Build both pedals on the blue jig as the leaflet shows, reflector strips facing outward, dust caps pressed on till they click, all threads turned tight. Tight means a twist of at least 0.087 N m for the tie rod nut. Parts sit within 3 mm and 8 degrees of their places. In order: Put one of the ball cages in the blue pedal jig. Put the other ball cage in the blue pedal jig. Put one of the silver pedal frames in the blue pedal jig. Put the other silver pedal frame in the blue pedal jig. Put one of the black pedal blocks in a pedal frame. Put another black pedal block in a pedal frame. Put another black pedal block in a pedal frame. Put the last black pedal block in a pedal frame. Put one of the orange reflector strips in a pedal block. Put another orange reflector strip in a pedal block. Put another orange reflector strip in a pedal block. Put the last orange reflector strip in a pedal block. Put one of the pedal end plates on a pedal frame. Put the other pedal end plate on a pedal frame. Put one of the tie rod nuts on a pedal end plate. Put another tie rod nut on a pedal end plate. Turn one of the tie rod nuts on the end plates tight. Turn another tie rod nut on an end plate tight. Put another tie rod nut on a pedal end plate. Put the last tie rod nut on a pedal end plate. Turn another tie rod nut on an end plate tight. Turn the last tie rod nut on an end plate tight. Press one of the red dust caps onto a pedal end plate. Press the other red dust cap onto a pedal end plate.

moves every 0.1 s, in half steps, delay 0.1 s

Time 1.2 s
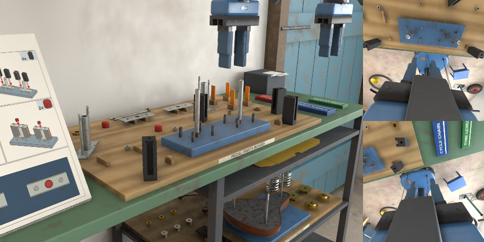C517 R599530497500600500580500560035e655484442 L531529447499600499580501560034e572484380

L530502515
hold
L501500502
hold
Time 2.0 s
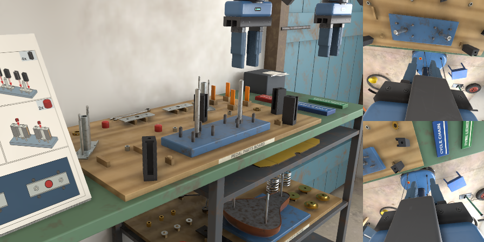C517 R597529497500600500580500561035e652484442 L533529449499600500580501561034e570484380

B522528510
B527534513
B530538514
B532540515
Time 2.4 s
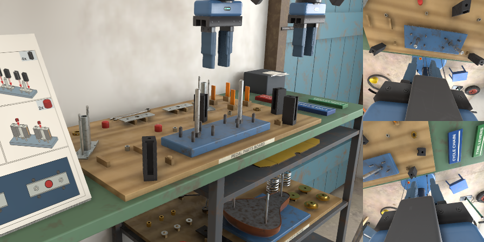C517 R577530496500600500578500563035e638484443 L515529446500600500578500563034e558484378

B530538514
B526533512
R507498500 B521527510
B516520508
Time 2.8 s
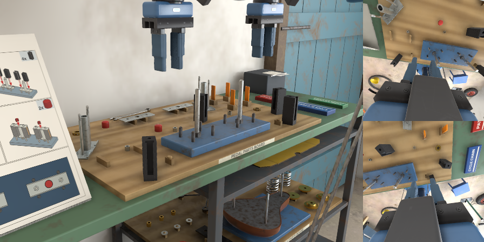C517 R550530494501600500575500566035e611484443 L490530441500600500575500566034e534484375

B508510504
hold
hold
hold
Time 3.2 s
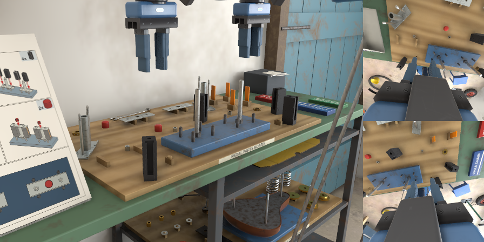C517 R545530493501600500574499567035e607484443 L486530440500600500574500567034e530484374

hold
hold
hold
hold
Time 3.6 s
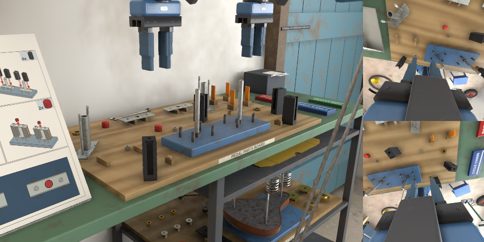C517 R547529494500600500574500567035e607484443 L487529440500600500574500567034e531484374

hold
hold
hold
hold
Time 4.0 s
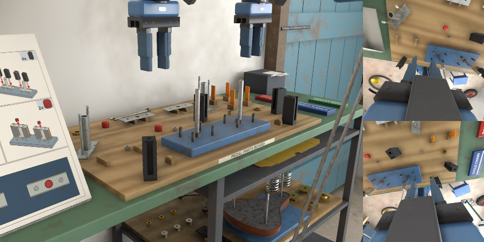C517 R546530494500600500574500567035e607484443 L487529440500600500574500567034e530484374

hold
hold
hold
hold
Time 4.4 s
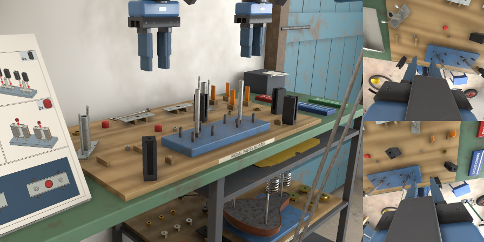C517 R546530493500600500574500567035e607484443 L487530440500600500574500567034e530484374

R511520524506500506500 L474510512505500504500
R519542552513500513500 L445524526507500507500
R526558574519500519500 L421534540511500510500
R531568585523500521500 L405540548513500513500
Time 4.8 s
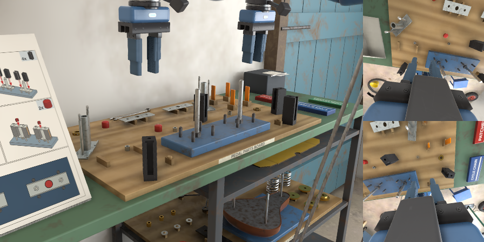C517 R550537503492599508574501567035e611484442 L476534445496600505574500567034e526483378

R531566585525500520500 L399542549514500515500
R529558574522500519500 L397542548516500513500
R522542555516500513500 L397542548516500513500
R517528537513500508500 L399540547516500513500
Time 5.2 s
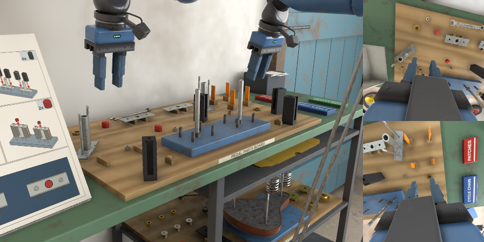C517 R555549518480596521574501567035e614485441 L457543455487598514574500567034e518479385

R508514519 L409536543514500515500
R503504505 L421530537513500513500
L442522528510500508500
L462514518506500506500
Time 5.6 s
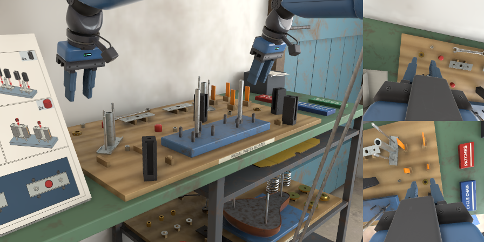C517 R556552522477594525574500567035e614485441 L437551464479595524574500567034e503470397

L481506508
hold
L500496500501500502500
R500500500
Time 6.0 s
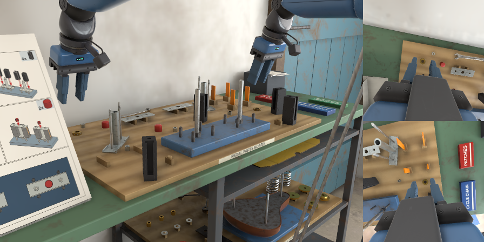C517 R556552522477594525574500567035e614485441 L434552465477594525574500567034e501468398

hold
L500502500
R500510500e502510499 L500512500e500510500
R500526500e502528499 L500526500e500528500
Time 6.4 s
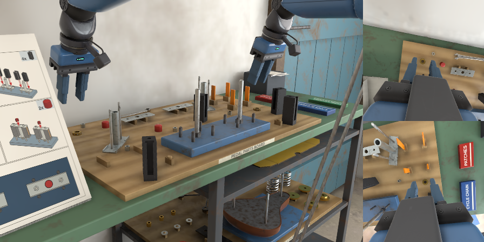C517 R556553522477594525574500567035e614485441 L434553465477594525574500567034e501469398

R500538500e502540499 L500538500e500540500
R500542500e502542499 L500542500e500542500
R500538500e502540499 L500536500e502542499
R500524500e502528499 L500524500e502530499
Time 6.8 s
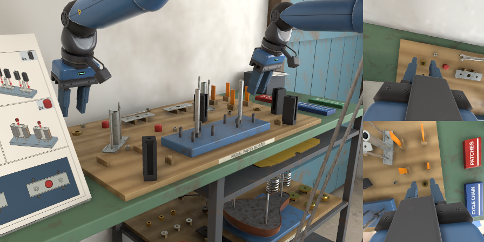C517 R556561522477594525574500567035e614492441 L434561465477594525574500567034e501476398

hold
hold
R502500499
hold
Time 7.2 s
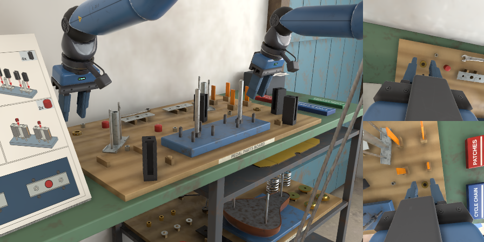C517 R556563522477594525574500567035e614496441 L434563465477594525574500567034e501479398

hold
R500522500501500502500 L504518502
R502542499 L507536503
R502542499 L506542501
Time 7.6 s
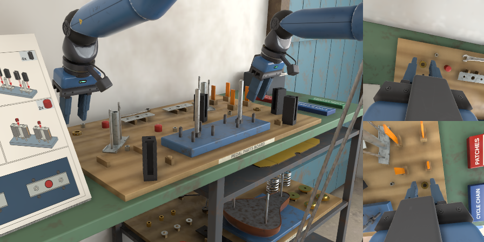C517 R557566521477594526574500567035e614496441 L435566465477594525574500567034e501479399

R500532500 L502536499
R500518500 L500520500
L500506500
hold
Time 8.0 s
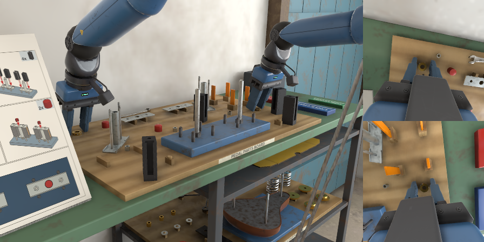C517 R557572522477594526574500567035e613496442 L435572466477594525574500567034e497474403

R502500499500500500484 L502498499500500500485
hold
R500500500 L500500500
hold
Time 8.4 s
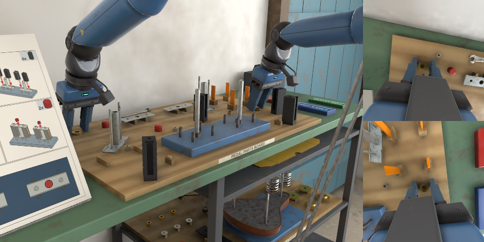C517 R557572521477594526574500567034e613496442 L435572465477594525574500567033e497474403

hold
hold
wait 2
R500468500 L500470500
R500436500 L500442500
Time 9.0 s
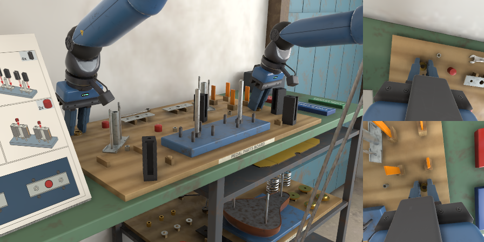C517 R557572521477594526574500567021e613496442 L435572465477594525574500567021e497474403

R500410500 L501418497
R501392497 L501398497
R495388484 L512392497
R484396468 L527398494
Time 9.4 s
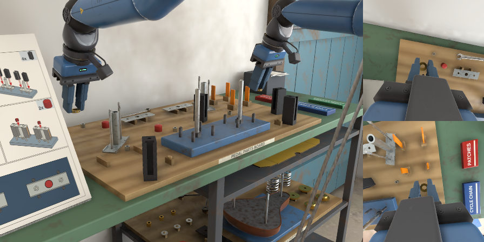C517 R556550521476594526574500567021e615496439 L436552465477594526574500567021e506483394

R469420441 L552416488
R458446413 L579438482
R450470394 L602464477
R445488386 L612482475
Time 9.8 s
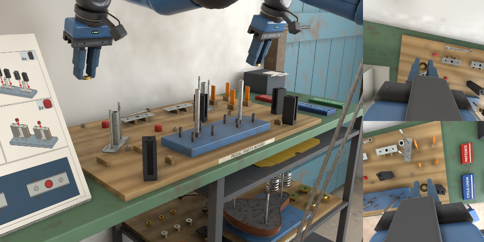C517 R550536509477594526574500567021e617496436 L446536463477594526574500567021e514488389

R446500387 L618496473
R449506392 L620500475
R458512413 L618502476
R471518440 L617504474
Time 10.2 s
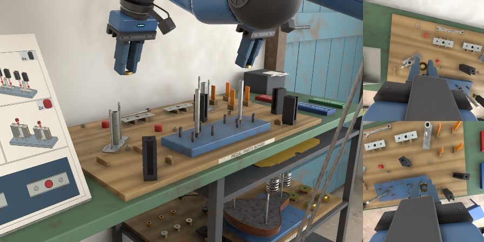C517 R539534485477594526574499567021e621496432 L472534457477594526574500567021e529494377

R483516466 L615506475
L606508476
L585512480
L559516488
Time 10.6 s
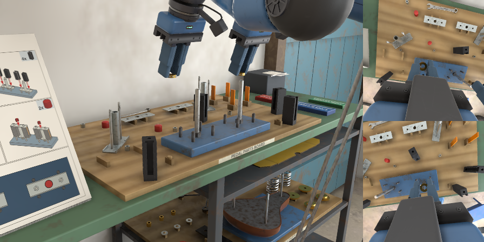C517 R535537476477594526574500567021e622496432 L498535451477594525574500567021e539496362

L532514494
L513508498
hold
hold
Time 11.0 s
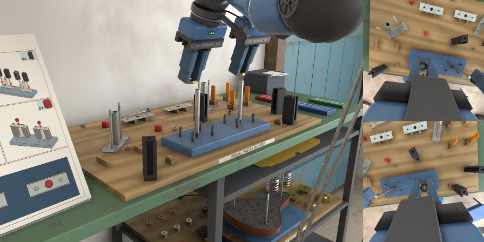C517 R535537476477594526574500567021e622496432 L504537450477594525574500567021e540496360

hold
hold
hold
R501504487 L513504491
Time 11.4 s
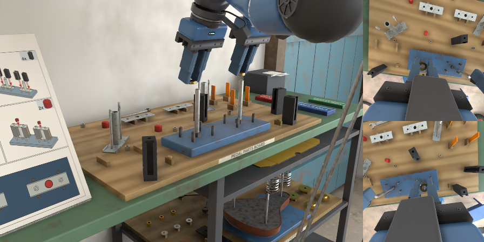C517 R535537476477594526574500567021e622496432 L504537450477594525574500567021e540496360

R504508476 L525508486
R502508482 L520508490
R501506494 L507506496
R502508499 L500508500
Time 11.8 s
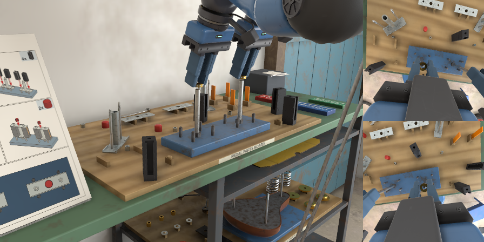C517 R535539473477594526574500567021e623496432 L508539448477594526574500567021e540496356

R501508502 L498508501
R498510501 L500510500
R500512500 L502512499
hold
